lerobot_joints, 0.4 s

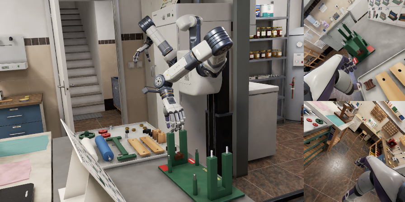R joints 148 15 74 104 68 95 57, 193 -596 379, 0 0 -100, 100 0 0, 96, tips 15 -12 123, 21 106 124, 4 106 125, -13 107 122, -28 104 102. L joints -45 126 24 124 76 -86 149, 423 404 126, 1 0 -100, -1 -100 0, 41, tips 15 -19 125, 21 -75 126, 4 -75 126, -13 -76 122, -27 -77 109. Torso joints 746. Base. Camera 914 1488 501, -34 -92 -20, -93 36 -6
{"right_j1.pos": 147.8, "right_j2.pos": 15.5, "right_j3.pos": 73.6, "right_j4.pos": 103.9, "right_j5.pos": 67.9, "right_j6.pos": 94.8, "right_j7.pos": 56.7, "right_grip.pos": 100, "right_thumb_x.pos": 14.9, "right_thumb_y.pos": -12.0, "right_thumb_z.pos": 123.1, "right_index_x.pos": 21.1, "right_index_y.pos": 105.6, "right_index_z.pos": 124.2, "right_middle_x.pos": 3.9, "right_middle_y.pos": 106.3, "right_middle_z.pos": 125.3, "right_ring_x.pos": -12.6, "right_ring_y.pos": 106.7, "right_ring_z.pos": 121.6, "right_little_x.pos": -28.1, "right_little_y.pos": 104.4, "right_little_z.pos": 102.2, "left_j1.pos": -44.6, "left_j2.pos": 125.7, "left_j3.pos": 24.2, "left_j4.pos": 123.8, "left_j5.pos": 76.1, "left_j6.pos": -86.3, "left_j7.pos": 149.3, "left_grip.pos": 43, "left_thumb_x.pos": 14.9, "left_thumb_y.pos": -18.8, "left_thumb_z.pos": 124.5, "left_index_x.pos": 21.3, "left_index_y.pos": -75.4, "left_index_z.pos": 125.5, "left_middle_x.pos": 3.7, "left_middle_y.pos": -75.0, "left_middle_z.pos": 125.7, "left_ring_x.pos": -12.9, "left_ring_y.pos": -75.9, "left_ring_z.pos": 121.5, "left_little_x.pos": -27.3, "left_little_y.pos": -77.4, "left_little_z.pos": 109.0, "t1.pos": 745.8, "forward.pos": 0.0, "left.pos": 0.0, "turn_left.pos": 0.0}

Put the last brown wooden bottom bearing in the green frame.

{"right_j1.pos": 148.0, "right_j2.pos": 15.6, "right_j3.pos": 73.5, "right_j4.pos": 103.9, "right_j5.pos": 67.9, "right_j6.pos": 94.9, "right_j7.pos": 56.7, "right_grip.pos": 100, "right_thumb_x.pos": 14.9, "right_thumb_y.pos": -12.0, "right_thumb_z.pos": 123.1, "right_index_x.pos": 21.1, "right_index_y.pos": 105.6, "right_index_z.pos": 124.3, "right_middle_x.pos": 3.9, "right_middle_y.pos": 106.3, "right_middle_z.pos": 125.3, "right_ring_x.pos": -12.6, "right_ring_y.pos": 106.7, "right_ring_z.pos": 121.6, "right_little_x.pos": -28.1, "right_little_y.pos": 104.4, "right_little_z.pos": 102.2, "left_j1.pos": -53.9, "left_j2.pos": 129.6, "left_j3.pos": 25.3, "left_j4.pos": 123.5, "left_j5.pos": 73.3, "left_j6.pos": -82.2, "left_j7.pos": 157.4, "left_grip.pos": 43, "left_thumb_x.pos": 14.8, "left_thumb_y.pos": -18.9, "left_thumb_z.pos": 124.5, "left_index_x.pos": 21.2, "left_index_y.pos": -75.1, "left_index_z.pos": 126.0, "left_middle_x.pos": 3.7, "left_middle_y.pos": -75.1, "left_middle_z.pos": 125.7, "left_ring_x.pos": -12.9, "left_ring_y.pos": -76.0, "left_ring_z.pos": 121.5, "left_little_x.pos": -27.2, "left_little_y.pos": -76.8, "left_little_z.pos": 108.9, "t1.pos": 745.8, "forward.pos": -0.1, "left.pos": 0.0, "turn_left.pos": 0.0}
